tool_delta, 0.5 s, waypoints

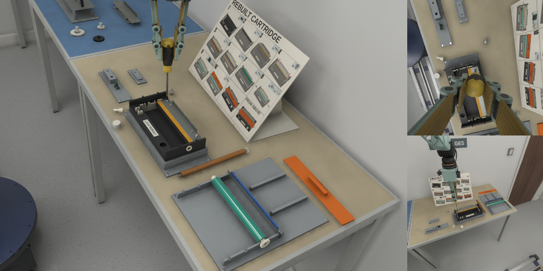R -49 592 1019, 0 100 0, 99 0 14, 30. Base. Camera 818, 6 66 75, 100 -8 0

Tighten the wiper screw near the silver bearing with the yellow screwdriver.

R501501508500500533491 B500500500
